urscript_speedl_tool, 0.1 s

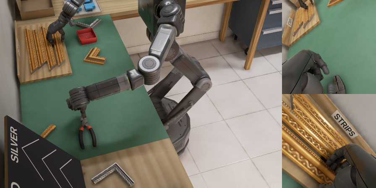R -500 1078 1603, -6 99 10, -92 -2 -38, 40, tips 15 19 124, 20 74 125, 4 73 125, -13 68 122, -28 70 109. L -270 1068 1012, 0 100 0, 40 0 -92, 11, tips 17 -27 106, 18 -63 107, 6 -44 74, -10 -40 66, -21 -39 59. Base. Camera 1109, 0 69 73, 100 0 0

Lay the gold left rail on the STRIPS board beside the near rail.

speedl(in_tool([0.000, 0.000, 0.000, 0.00, 0.00, 0.00]), a=5) # right
rq_move(189) # right
set_thumb([0.000, 0.000, 0.000]) # right
set_index([0.000, 0.000, 0.000]) # right
set_middle([0.000, 0.000, 0.000]) # right
set_ring([0.000, 0.000, 0.000]) # right
set_little([0.000, 0.000, 0.000]) # right
speedl(in_tool([0.000, 0.000, 0.000, 0.00, 0.00, 0.00]), a=5) # left
rq_move(255) # left
set_thumb([0.000, 0.000, 0.000]) # left
set_index([-0.007, -0.017, 0.008]) # left
set_middle([0.000, 0.000, 0.000]) # left
set_ring([0.000, 0.000, 0.000]) # left
set_little([0.000, 0.000, 0.000]) # left
set_base([0.000, 0.000, 0.00])
